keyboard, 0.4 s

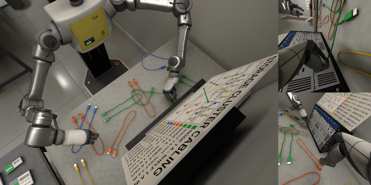R -237 748 74, 25 97 4, 97 -25 -5, 14, tips 15 29 134, 16 72 136, 7 47 80, -11 43 72. L 212 874 307, 45 67 -59, 77 5 64, 4, tips 16 -37 134, 17 -65 135, 7 -49 67, -11 -47 59. Base. Camera 941, -1 93 38, 100 1 0

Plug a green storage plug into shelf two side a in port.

L> d8 f1 s10 i1 e1 x4
